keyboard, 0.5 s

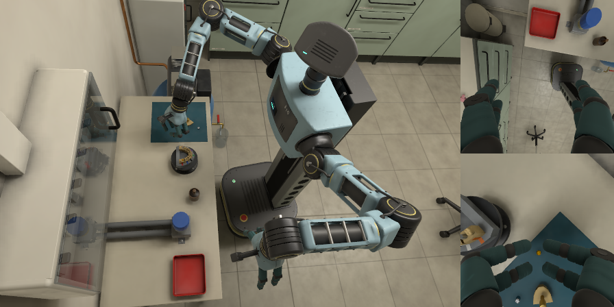R -118 1080 649, -22 94 -26, -75 0 66, 13, tips 19 -15 109, 19 15 109, -19 14 109, -19 -15 109. L 169 794 125, 0 100 0, -24 0 97, 112, tips 19 66 131, 19 -66 131, -19 -66 131, -19 66 131. Base. Camera 1133, 10 88 46, 99 -12 0

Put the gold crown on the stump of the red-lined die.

R> f17 w1
